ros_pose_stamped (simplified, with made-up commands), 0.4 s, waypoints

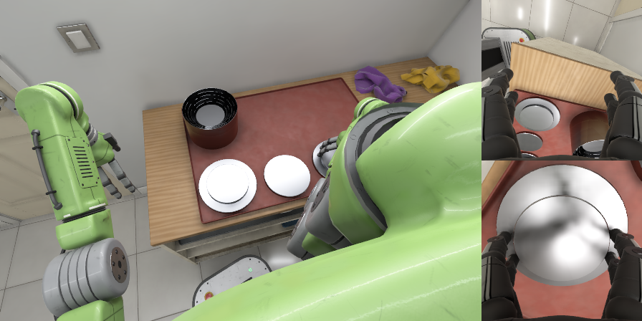R 281 -585 32, -1 0 -100, 84 55 -1, 126, tips 19 -76 146, 18 72 147, -18 73 147, -18 -74 146. L 515 120 219, 0 0 -100, 100 0 0, 126, tips 18 74 147, 18 -74 147, -18 -74 147, -18 74 147. Base. Head -30 60. Camera 91 -35 779, 43 -25 -87, -50 -87 0
right_pose: {position: {x: 0.2812, y: -0.5848, z: 0.0324}, orientation: {x: -0.475, y: -0.880, z: 0.002, w: 0.002}}
right_gripper: {position: 0.1261}
right_thumb: {thumb_x: 0.0186, thumb_y: -0.0760, thumb_z: 0.1459}
right_index: {index_x: 0.0184, index_y: 0.0723, index_z: 0.1465}
right_middle: {middle_x: -0.0184, middle_y: 0.0728, middle_z: 0.1466}
right_ring: {ring_x: -0.0184, ring_y: -0.0736, ring_z: 0.1463}
left_pose: {position: {x: 0.5150, y: 0.1201, z: 0.2189}, orientation: {x: -0.708, y: -0.706, z: 0.000, w: 0.001}}
left_gripper: {position: 0.1261}
left_thumb: {thumb_x: 0.0184, thumb_y: 0.0740, thumb_z: 0.1466}
left_index: {index_x: 0.0184, index_y: -0.0741, index_z: 0.1465}
left_middle: {middle_x: -0.0184, middle_y: -0.0741, middle_z: 0.1465}
left_ring: {ring_x: -0.0184, ring_y: 0.0741, ring_z: 0.1465}
base: {forward: 0.0000, left: 0.0000, turn_left: 0.000}
head: {pan: -0.523, tilt: 1.048}

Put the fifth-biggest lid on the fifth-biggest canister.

right_pose: {position: {x: 0.2811, y: -0.5847, z: 0.0324}, orientation: {x: -0.475, y: -0.880, z: 0.002, w: 0.002}}
right_gripper: {position: 0.1101}
right_thumb: {thumb_x: 0.0187, thumb_y: -0.0605, thumb_z: 0.1506}
right_index: {index_x: 0.0184, index_y: 0.0488, index_z: 0.1513}
right_middle: {middle_x: -0.0184, middle_y: 0.0493, middle_z: 0.1513}
right_ring: {ring_x: -0.0184, ring_y: -0.0513, ring_z: 0.1512}
left_pose: {position: {x: 0.5149, y: 0.1202, z: 0.2189}, orientation: {x: -0.708, y: -0.706, z: 0.001, w: 0.001}}
base: {forward: 0.0000, left: 0.0001, turn_left: 0.000}
